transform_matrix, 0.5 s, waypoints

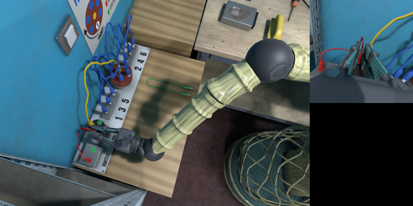R 1064 62 146, 99 -15 2, -15 -99 -1, 11. Camera 827 219 953, 4 -36 -93, -99 -15 2
matrix: -0.018 -0.146 0.989 1.064 -0.011 -0.989 -0.146 0.062 1.000 -0.014 0.016 0.146; gripper: 0.011

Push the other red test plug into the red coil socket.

matrix: -0.005 -0.146 0.989 1.065 -0.010 -0.989 -0.147 0.061 1.000 -0.011 0.003 0.140; gripper: 0.000
